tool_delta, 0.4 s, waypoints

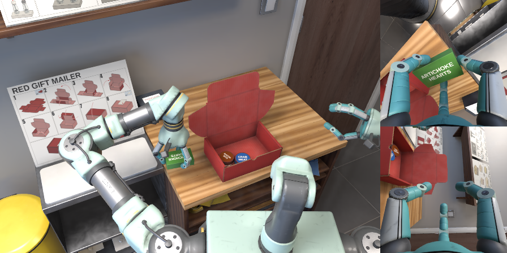R 429 704 785, -90 0 44, 23 -85 48, 56, tips 0 -36 146, 31 18 146, -32 19 146. L -56 854 742, -1 100 0, -97 -1 -25, 59, tips 0 37 146, 33 -19 146, -33 -19 146. Base. Camera 981, -1 69 72, 100 1 0

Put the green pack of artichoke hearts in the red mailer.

R500500499500500500499t500500500i500500500m500500500 L470327496500500520485t500488497i483508495m517509495 B500500500
